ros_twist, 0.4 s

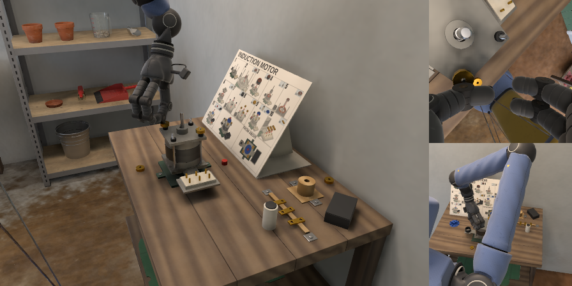R 583 -45 163, -28 -32 -91, -59 -69 42, 20, tips 0 -19 157, 15 23 160, -15 23 160. Base. Camera 482 -881 542, 28 84 -47, 95 -31 0

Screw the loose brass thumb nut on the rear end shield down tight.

twist: {linear: {x: 0.036, y: -0.006, z: 0.008}, angular: {x: 0.00, y: 0.00, z: 0.00}}
gripper: {position: 0.034}
thumb: {thumb_x: 0.000, thumb_y: -0.010, thumb_z: 0.001}
index: {index_x: 0.000, index_y: 0.000, index_z: 0.000}
middle: {middle_x: 0.000, middle_y: 0.000, middle_z: 0.000}
cmd_vel: {linear: {x: 0.000, y: 0.000}, angular: {z: 0.000}}
